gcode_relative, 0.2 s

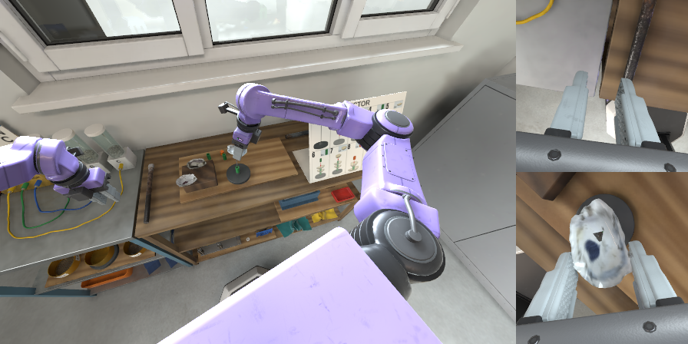R 514 -187 173, 19 17 -97, 66 -75 0, 51. L 564 252 136, 5 0 -100, -22 -98 -1, 29. Camera 114 -35 624, 51 -29 -81, -48 -87 0

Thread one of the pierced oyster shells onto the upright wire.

T1 G91 G1 X0.0 Y0.6 Z-9.4 A0.0 B0.0 C0.0 S45.2
